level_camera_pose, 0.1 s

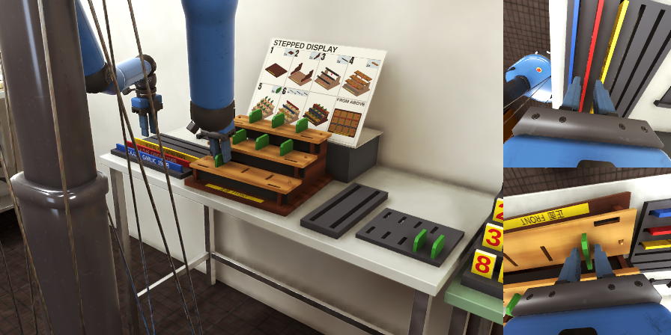R -88 538 1367, 10 99 14, -82 1 57, 28. L -347 533 1583, 0 100 0, 63 0 78, 27. Base. Camera 636, 0 39 92, 100 0 0
R478635592510599514418501557028 L413633646500600500563500578027 B500500500

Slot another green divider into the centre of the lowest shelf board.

R478631592
